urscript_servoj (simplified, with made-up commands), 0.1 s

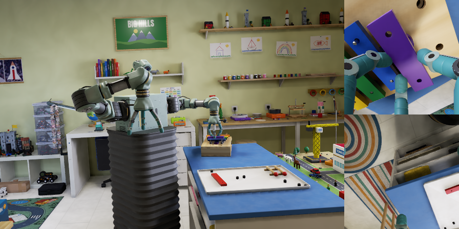R joints 110 51 -85 105 -122 136 96, 443 -274 331, 0 0 -100, 0 100 0, 142, tips 0 -82 147, 71 41 147, -71 41 147. L joints 96 134 -94 124 -130 112 -99, 79 582 133, 0 0 -100, 62 -78 0, 33, tips 0 30 146, 18 -11 145, -19 -12 145. Torso joints 363. Base. Camera 1637 -1097 557, -77 63 -11, 64 77 -5
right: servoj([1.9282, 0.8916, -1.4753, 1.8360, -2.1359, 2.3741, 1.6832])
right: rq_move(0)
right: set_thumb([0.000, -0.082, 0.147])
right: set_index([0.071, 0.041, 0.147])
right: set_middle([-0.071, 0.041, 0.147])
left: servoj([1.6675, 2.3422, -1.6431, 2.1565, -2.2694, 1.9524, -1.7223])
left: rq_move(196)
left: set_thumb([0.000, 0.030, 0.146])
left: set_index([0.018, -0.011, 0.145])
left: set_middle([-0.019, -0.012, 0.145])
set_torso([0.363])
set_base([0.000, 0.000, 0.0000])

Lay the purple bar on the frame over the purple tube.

left: servoj([1.6669, 2.3372, -1.6453, 2.1450, -2.2619, 1.9540, -1.7292])
left: rq_move(223)
left: set_thumb([0.000, 0.018, 0.142])
left: set_index([0.019, -0.003, 0.144])
left: set_middle([-0.021, -0.004, 0.144])
set_base([0.000, 0.000, 0.0001])
